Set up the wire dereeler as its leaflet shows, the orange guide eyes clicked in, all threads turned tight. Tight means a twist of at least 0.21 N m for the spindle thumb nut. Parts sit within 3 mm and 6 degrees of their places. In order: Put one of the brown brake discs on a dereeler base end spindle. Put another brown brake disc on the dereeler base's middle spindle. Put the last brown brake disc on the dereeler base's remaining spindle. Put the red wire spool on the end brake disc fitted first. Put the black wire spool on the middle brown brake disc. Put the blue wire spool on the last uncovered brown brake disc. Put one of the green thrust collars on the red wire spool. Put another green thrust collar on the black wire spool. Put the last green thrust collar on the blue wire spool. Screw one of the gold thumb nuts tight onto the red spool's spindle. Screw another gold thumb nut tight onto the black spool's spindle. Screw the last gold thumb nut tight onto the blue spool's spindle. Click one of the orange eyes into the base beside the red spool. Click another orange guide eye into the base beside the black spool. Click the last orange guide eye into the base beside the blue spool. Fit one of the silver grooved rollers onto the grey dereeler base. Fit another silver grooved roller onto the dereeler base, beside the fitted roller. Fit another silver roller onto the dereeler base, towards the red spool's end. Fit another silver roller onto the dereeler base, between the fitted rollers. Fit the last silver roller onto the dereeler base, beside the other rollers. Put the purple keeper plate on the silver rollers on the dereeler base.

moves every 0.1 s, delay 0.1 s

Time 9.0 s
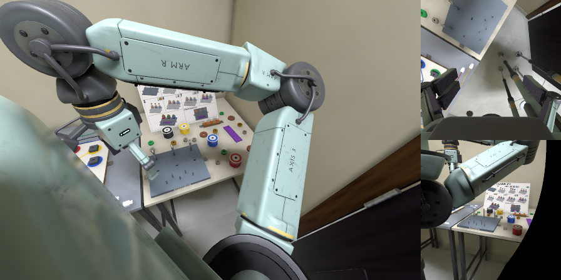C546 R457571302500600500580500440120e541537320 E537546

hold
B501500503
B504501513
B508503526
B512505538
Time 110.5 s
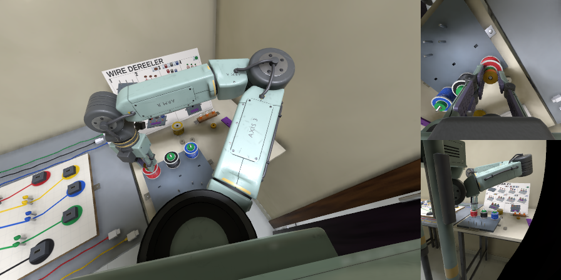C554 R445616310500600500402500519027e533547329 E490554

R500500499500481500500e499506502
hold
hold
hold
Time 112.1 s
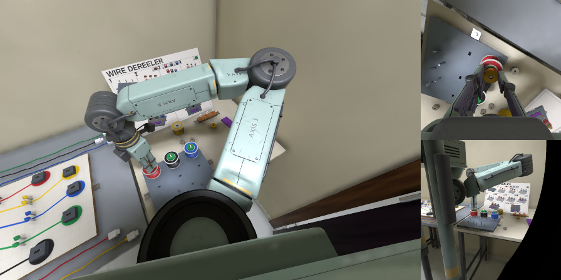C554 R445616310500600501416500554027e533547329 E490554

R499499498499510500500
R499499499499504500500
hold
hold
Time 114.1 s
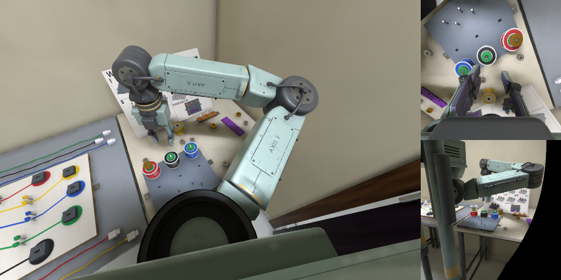C554 R462602329499600499401499490043e549559324 E490554

R537517540501450499500
R537519539501451500500
R536520537501452500500e519510483
R536521538501452500500e517507484
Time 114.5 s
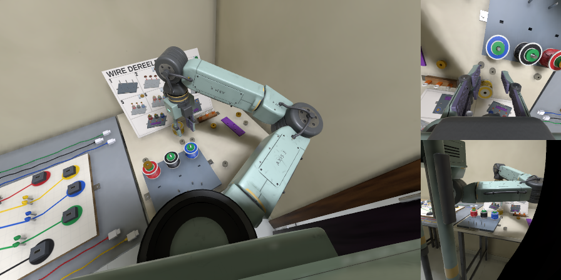C554 R478609346499600499433498426043e559574318 E490554

R535521538501452500500e514502486
R536525539501451500500e511499488
R536525539502453500500e509503491
R534524536502455500500e507498492
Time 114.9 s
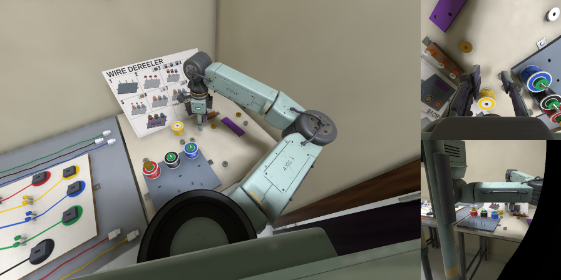C554 R493619363499600499498499400043e565575312 E490554

R529523531501461500500e504495496
R521519522501472499500
R511515512501485499500
R504509505501494500500
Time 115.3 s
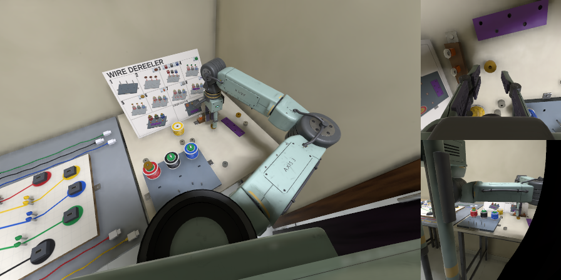C554 R504628374500600499545499411043e567576310 E490554

hold
hold
hold
hold
R501505499
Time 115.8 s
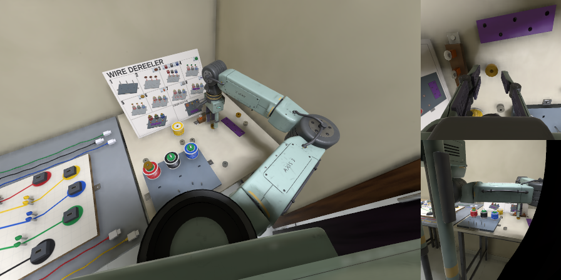C554 R504629375499600500548500412043e567577310 E490554

R502509499
R502511500
R500511500
R500510500
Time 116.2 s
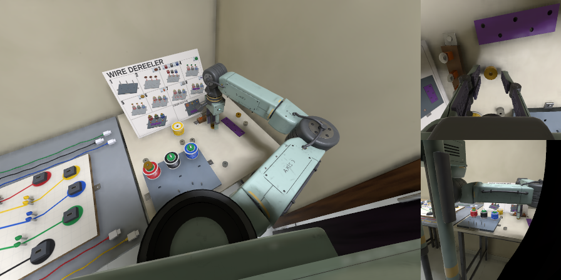C554 R505633375499600500548500412043e567578309 E490554

R500507500500500500479
hold
hold
hold
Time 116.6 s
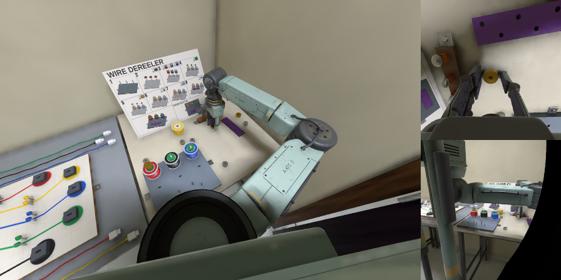C554 R505636375499600499547500412036e567580309 E490554

hold
hold
R500498500500500499493
R500488500
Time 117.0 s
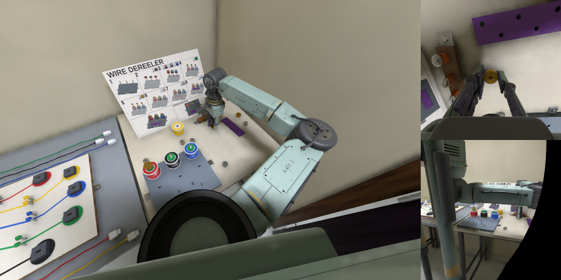C554 R505636375499600500547500412027e567580309 E490554

R499477498500498500500
R493468491500489501500
R485464482500477500500
R477466472500465500500
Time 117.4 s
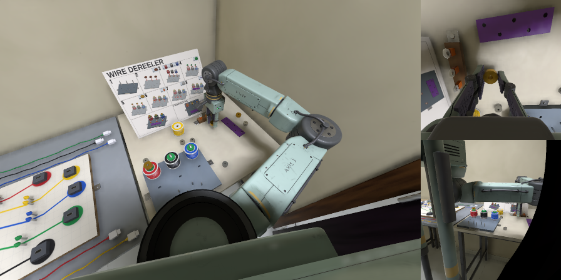C554 R504627373500600500553500415027e568575309 E490554

R471469464500456500500e499475498
R469474460499452500500e498476499
R469479460499452500500e494487504
R468482460499450501500e494482503
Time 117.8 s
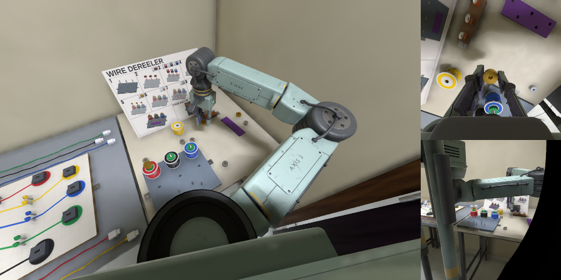C554 R493613359500600501592500460027e567565309 E490554

R469486460499451501500e491482505
R468488460499450500500
R468491460499451500500
R469495461499452500500
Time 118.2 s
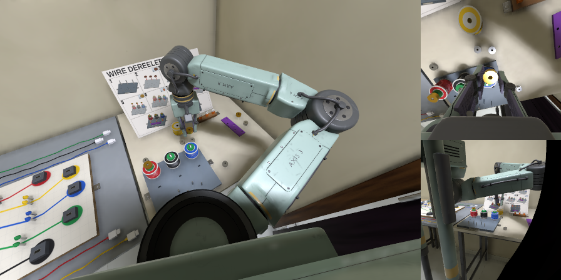C554 R479606341500600501594500534027e563559312 E490554

R469499461499452501500
R474506467499459501500
R479513473499467500500
R488515485500481500500
